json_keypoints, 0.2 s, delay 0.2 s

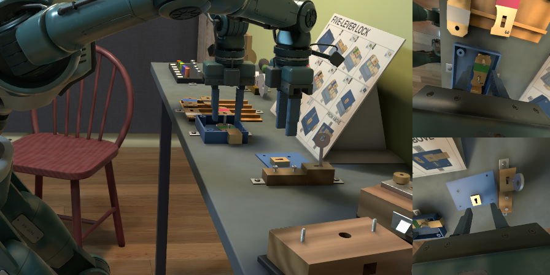R 524 -211 88, 1 0 -100, 9 -100 0, 42. L 459 40 40, 1 0 -100, 100 0 1, 41. Base. Camera 153 -1429 438, 17 94 -29, 99 -16 5
{"right": {"points": [523.0, -210.3, 207.7, 521.0, -180.0, 87.6, 526.7, -241.3, 87.8]}, "left": {"points": [457.0, 39.8, 159.5, 488.9, 40.1, 39.9, 428.3, 40.1, 39.1]}, "base": [0.0, 0.0, 0.000]}

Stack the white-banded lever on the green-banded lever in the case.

{"right": {"points": [523.1, -210.2, 207.6, 521.1, -179.9, 87.5, 526.8, -241.2, 87.7]}, "left": {"points": [457.5, 40.8, 165.5, 489.0, 41.1, 45.7, 428.4, 41.1, 45.2]}, "base": [0.1, 0.1, 0.000]}
